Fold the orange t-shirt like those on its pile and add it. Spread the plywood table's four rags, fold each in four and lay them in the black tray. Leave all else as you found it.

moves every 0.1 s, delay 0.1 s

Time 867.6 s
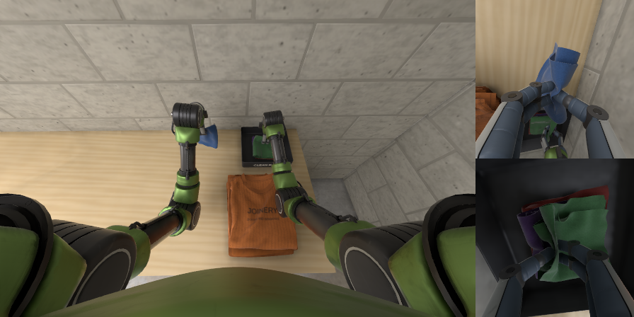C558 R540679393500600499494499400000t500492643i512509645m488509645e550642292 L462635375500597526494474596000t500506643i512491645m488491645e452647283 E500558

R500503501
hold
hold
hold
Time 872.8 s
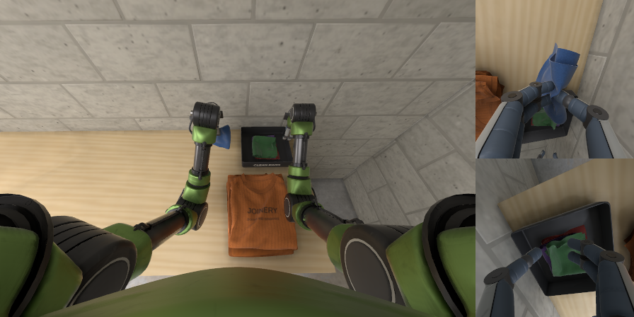C558 R566654385499599512476512404039t500471645i512528647m488527646e558645287 L479634373500597525495475597000t500506643i512491645m488491645e459646284 E500558

R533493480502508500500 L543498495500501500500
R530493480502508500500 L543499495
R526494481502508500500 L543499495499501500500
R523494481502507501500 L543499495498501500500
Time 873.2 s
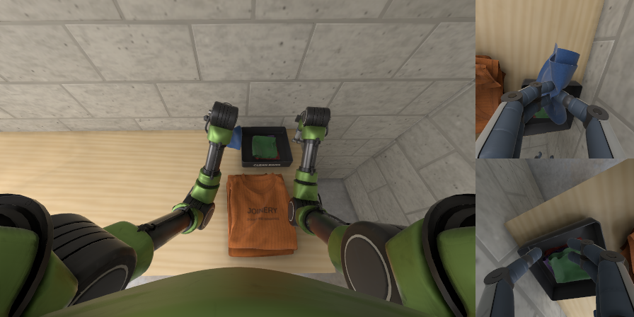C558 R577652379500599514467513406039t500471645i512528647m488527646e561647283 L492634372500597525495475597000t500506643i512491645m488491645e465644285 E500558

R520495481501506501500 L543499495498501500500
R518496481501505501500 L543499495498501500500
R516496482500505500500 L543499495498501500500
R515496482500505500500 L543500495498501500500
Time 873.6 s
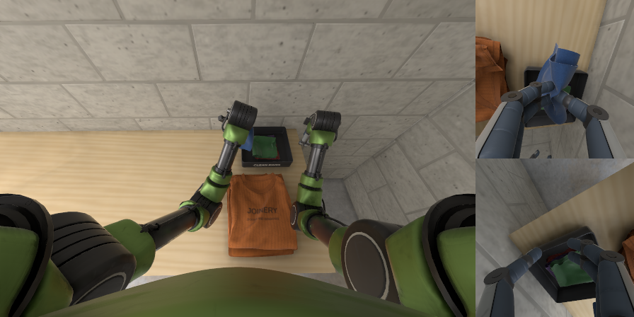C558 R584651373499599516461515409039t500471645i512528647m488527646e563649279 L506634370500597523496477597000t500506643i512491645m488491645e472642286 E500558

R514496482500505500500 L543500495498501500500
R513496482501505501500 L543501495498501500500
R512496482501505501500 L543500495498501500500
R512496482500506501500 L543501495497502500500
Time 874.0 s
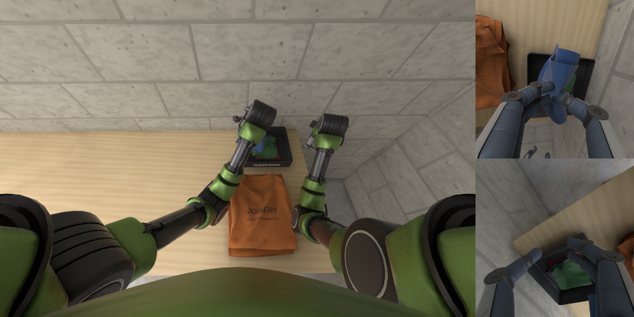C558 R589650367500599517455515412039t500471645i512528647m488527646e564650275 L521635369500598520497480598000t500506643i512491645m488491645e481637288 E500558

R511497482500506501500 L542502494496502500500
R510497482500507501500 L541505494494501500500
R509498484 L536513494491501499500
R506499486500504500500 L530520494489500499500
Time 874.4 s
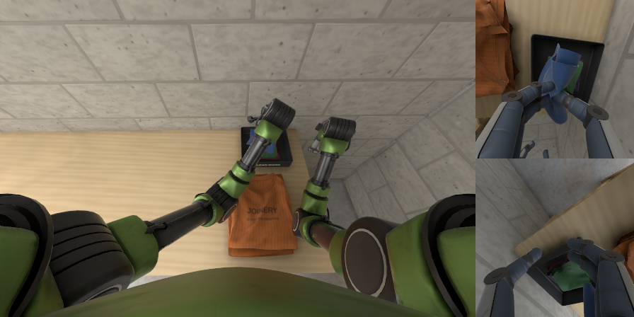C558 R593649363500599517450515415039t500471645i512528647m488527646e564651273 L533636368500599516499484599000t500506643i512491645m488491645e486634289 E500558

R504499490500503500500 L520524495489501499500
L511523496491500499500
L504516497494500500500
R499499498 L501508498
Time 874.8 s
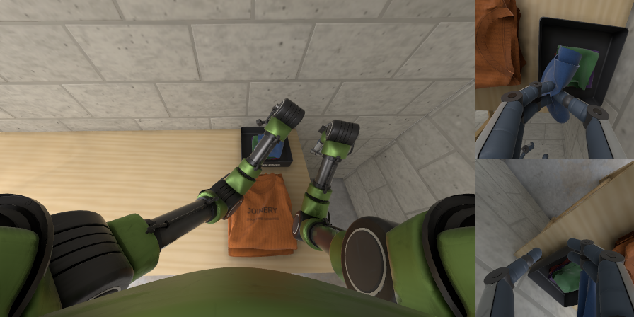C558 R594649359500599517446514417039t500471645i512528647m488527646e564651271 L541643366500600504499496600000t500506643i512491645m488491645e489630291 E500558

hold
hold
hold
hold
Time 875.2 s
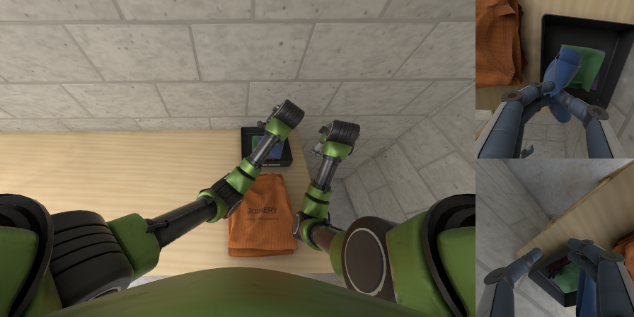C558 R594649359500599517446514417039t500471645i512528647m488527646e564651271 L542645366500600502499498600000t500506643i512491645m488491645e490630292 E500558

hold
hold
R498498499 L498499499
hold
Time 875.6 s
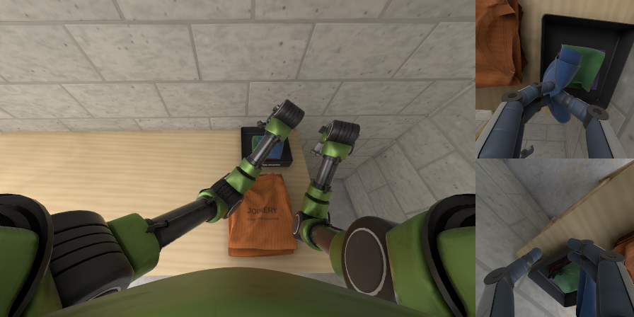C558 R594649359500599517446514417039t500471645i512528647m488527646e564651271 L542645366500600502499498600000t500506643i512491645m488491645e490630292 E500558

hold
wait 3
L499500499499498500500
L499500499498495500500
L499500500497492500500
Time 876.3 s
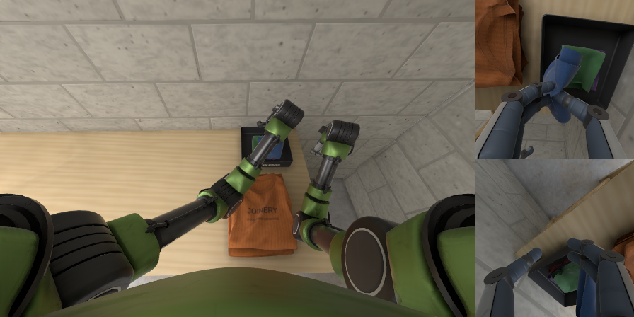C558 R594649359500599517446514417039t500471645i512528647m488527646e564651271 L541645366500600501497499600000t500506643i512491645m488491645e490630292 E500558

L499500500497489500500
L499501501496487500500
L499502500496486500500
L499502501496485500500
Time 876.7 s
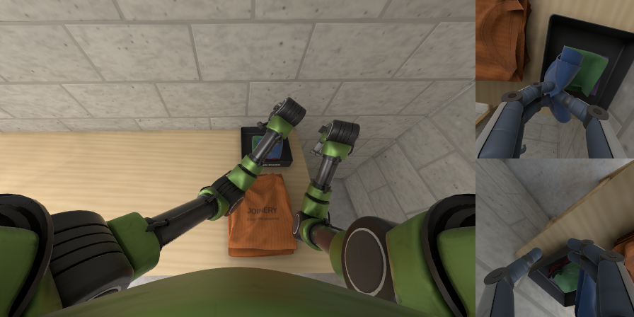C558 R594649359500599517446514417039t500471645i512528647m488527646e564651271 L541645366500600497487503599000t500506643i512491645m488491645e491628293 E500558

L498504501495486501500
L499505503495488501500
L499507504496490501500
L499511506496494500500
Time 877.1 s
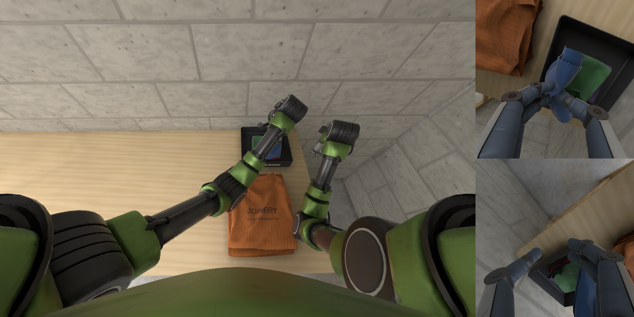C558 R594649359500599517446514417039t500471645i512528647m488527646e564651271 L541647367500600492472508596000t500506643i512491645m488491645e492625296 E500558

L499513508
L498514511
L498514512499500500500
L498513513499502499500
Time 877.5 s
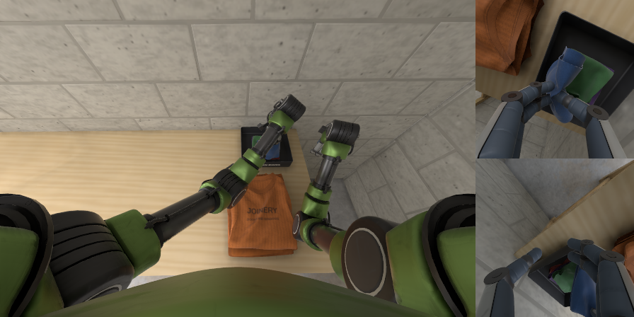C558 R594649359500599517446514417039t500471645i512528647m488527646e564651271 L541651370500599489469510594000t500506643i512491645m488491645e493623298 E500558

L499512514500503499500
L499511514501503499500
L499510515502503499500
L499510515502504499500
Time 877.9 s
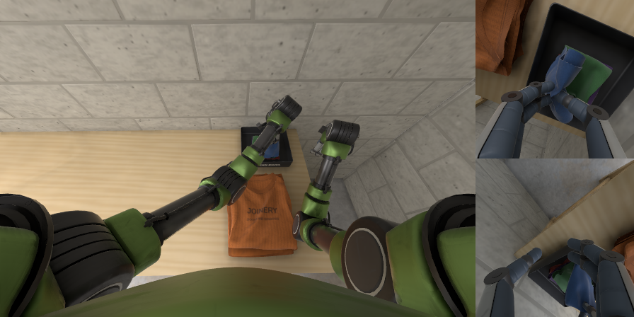C558 R594649359500599517446514417039t500471645i512528647m488527646e564651271 L541655374500599489471511595000t500506643i512491645m488491645e492621300 E500558

L499511515501504500500
L499511514501505500500
L499511514501505500500
L499511514502505499500
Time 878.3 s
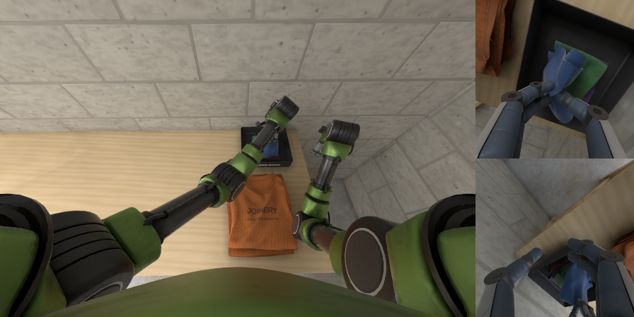C558 R594649359500599517446514417039t500471645i512528647m488527646e564651271 L541659379500599490476510596000t500506643i512491645m488491645e492620302 E500558

L498511513502505499500
L498510511501504499500
L498508509501503499500
hold
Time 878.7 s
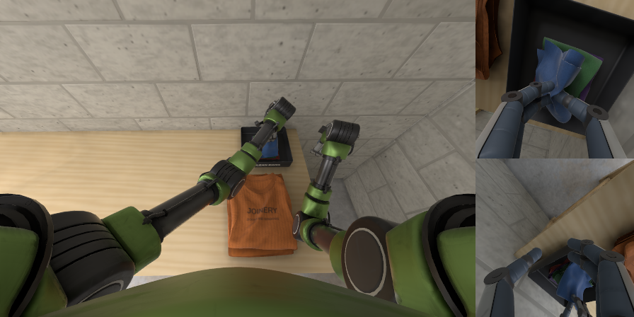C558 R594649359500599517446514417039t500471645i512528647m488527646e564651271 L541662383500600491481509598000t500506643i512491645m488491645e492618304 E500558

hold
hold
L499499500
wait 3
L499501501500501500500
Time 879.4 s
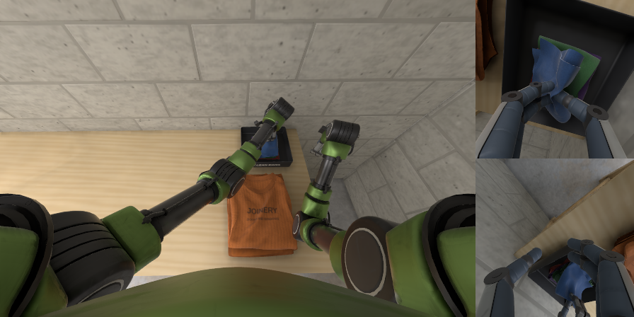C558 R594649359500599517446514417039t500471645i512528647m488527646e564651271 L541663385500600491482509598000t500506643i512491645m488491645e491618304 E500558

L499503503501502500500
L499506507501503500500
L499509510502503500500
L499511512502503500500
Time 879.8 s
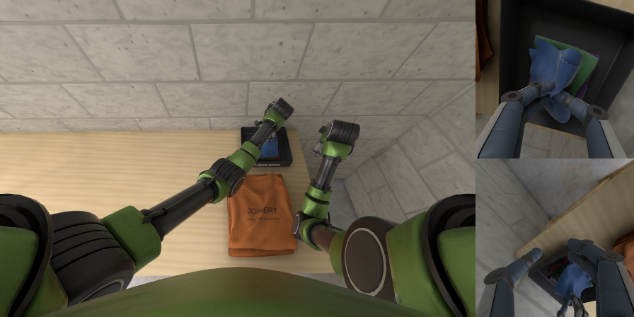C558 R594649359500599517446514417039t500471645i512528647m488527646e564651271 L541665386500600492484508598000t500506643i512491645m488491645e492617305 E500558

L499512512502504499500
L499512512503504499500
L499513512503504499500
L498513513503504500500
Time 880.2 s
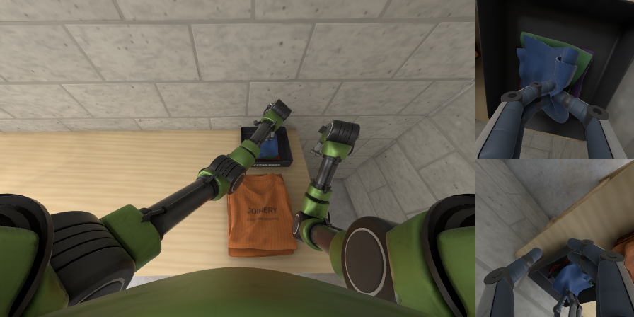C558 R594649359500599517446514417039t500471645i512528647m488527646e564651271 L541669391500600494488506599000t500506643i512491645m488491645e492615307 E500558

L498513513503504500500
L499513512504503500500
L499513511504503500500
L499511509
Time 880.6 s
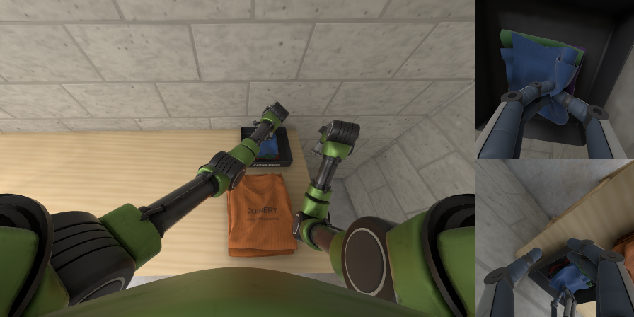C558 R594649359500599517446514417039t500471645i512528647m488527646e564651271 L541674395500600498492502600000t500506643i512491645m488491645e492612309 E500558

L499508507503502499500
L499505504
L499502501501501500500
hold
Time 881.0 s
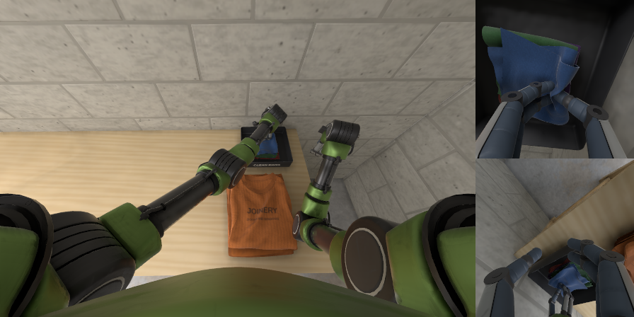C558 R594649359500599517446514417039t500471645i512528647m488527646e564651271 L541676398500600500494500600000t500506643i512491645m488491645e492611310 E500558

L499499499
hold
hold
Lt500485492i500514494m500515494
Lt500483490i500515493m500516492
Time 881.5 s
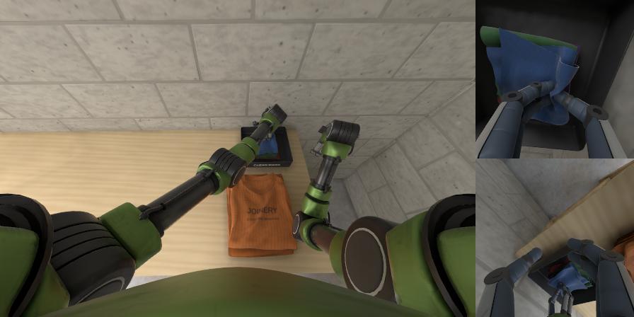C558 R594649359500599517446514417039t500471645i512528647m488527646e564651271 L541676398500600500494500600000t500506643i512492645m488492645e492610310 E500558

hold
Lt500488494i500511495m500512495
L499499499t500501500i500501499m500502499
L499499500t500509502i500495501m500495501
Lt500511503i500493502m500493501
L498498501t500512503i500491502m500490501
L498498502t500507502i500494501m500494501
L498498503t500505500i500495500m500495500
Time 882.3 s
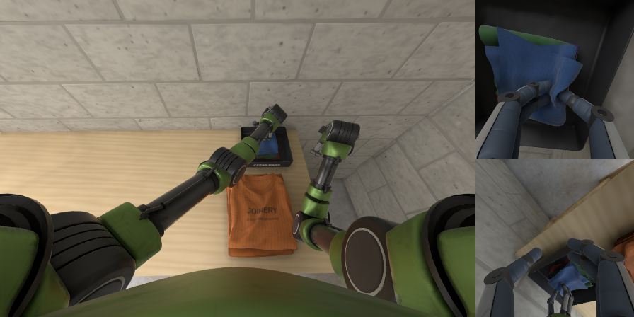C558 R594649359500599517446514417039t500471645i512528647m488527646e564651271 L541676398500600500494500600013t500516645i512486647m488486646e492610310 E500558

L499498503i500496500m500497500
L499498503t500504500i500495500m500496500
L499497502t500503500m500496500
L498493502t500504500i500495500m500495500
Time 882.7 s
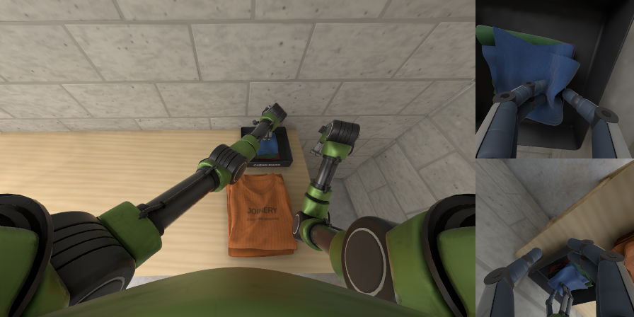C558 R594649359500599517446514417039t500471645i512528647m488527646e564651271 L541676399500600500494500600024t500521646i512480647m488480647e493607312 E500558

L498489501i500497500
L498484500t500504500i500496500m500496500
L498480498501500500500m500497500
L496478495502500500500
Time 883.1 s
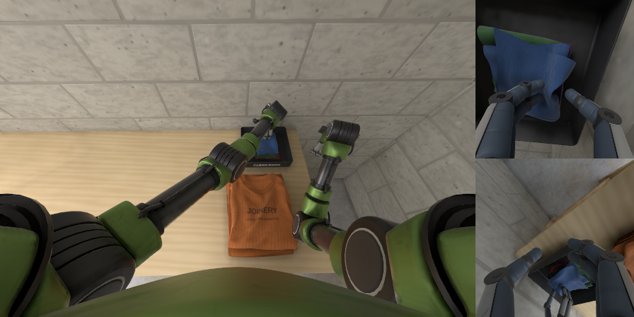C558 R594649359500599517446514417039t500471645i512528647m488527646e564651271 L541674400500600500494500600033t500525646i512476647m488476647e493606312 E500558

L495477492503500500500t500502500i500498500m500498500
L493478488503500500500
L491479486503500500500
L490480484
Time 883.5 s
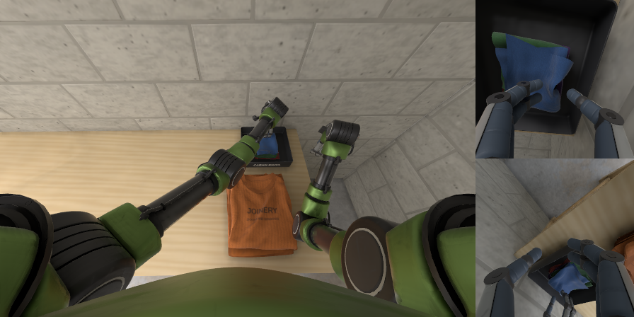C558 R594649359500599517446514417039t500471645i512528647m488527646e564651271 L540666398500600503494497600038t500528646i512473647m488473647e490615308 E500558

L490481484502500500500
L490481484502500500500
L491482485502500500500
L492484486502500500500
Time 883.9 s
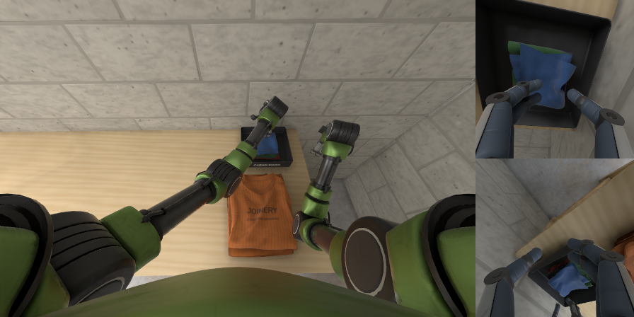C558 R594649359500599517446514417039t500471645i512528647m488527646e564651271 L537661395500600505494495600039t500528646i512473647m488473647e488620305 E500558

L493487489
L495491492
hold
hold
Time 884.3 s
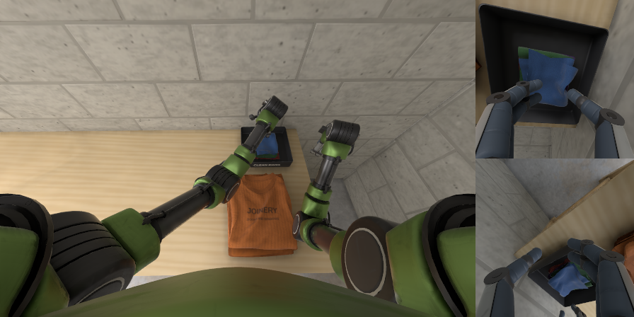C558 R594649359500599517446514417039t500471645i512528647m488527646e564651271 L535657391500600507494493600039t500528646i512473647m488473647e487624302 E500558

hold
L499499499
hold
L498499499
L493500497
L487500495
L477501491500499500500
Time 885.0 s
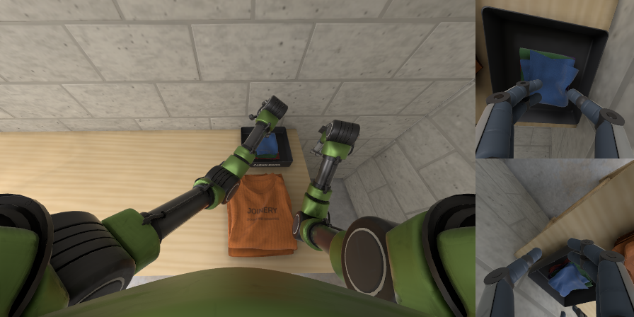C558 R594649359500599517446514417039t500471645i512528647m488527646e564651271 L535657391500600507494493600039t500528646i512473647m488473647e487624301 E500558

L469502487
L464503485500498500500
L462502484
L461502484500498500500
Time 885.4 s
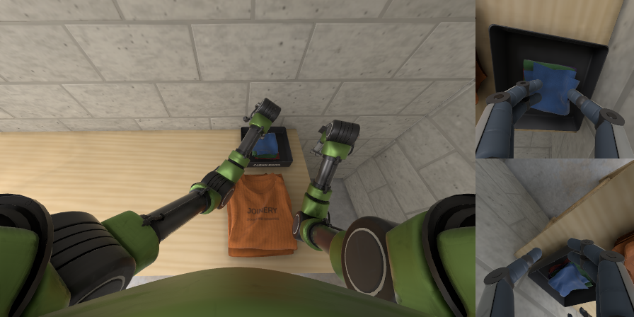C558 R594649359500599517446514417039t500471645i512528647m488527646e564651271 L527657388500600507493493600039t500528646i512473647m488473647e482630298 E500558

L461502484500498500500
L461503484
L462503485500498500500
L467502487
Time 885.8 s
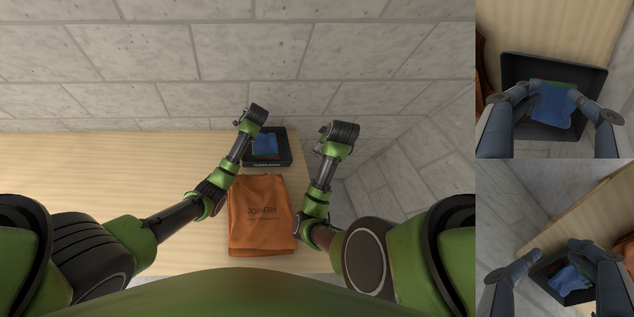C558 R594649359500599517446514417039t500471645i512528647m488527646e564651271 L515658383500600507491493599039t500528646i512473647m488473647e475637293 E500558

L473501489
L483501493500499500500
L491500496
hold
